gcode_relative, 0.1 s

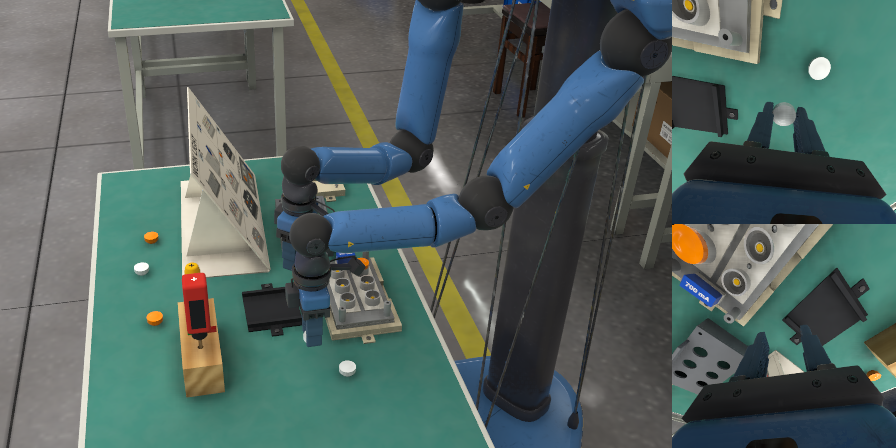R 449 -235 90, 2 -6 -100, 91 41 0, 46. L 565 -49 72, 0 -1 -100, 50 87 -1, 31. Base. Camera 1314 828 1089, -56 -61 -56, -74 67 1

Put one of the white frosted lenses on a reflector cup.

T1 G91 G1 X21.4 Y-10.5 Z0.1 A-1.2 B-1.2 C3.7 S45.7
T2 G91 G1 X-18.7 Y-3.4 Z5.9 A0.0 B0.0 C0.0 S28.0
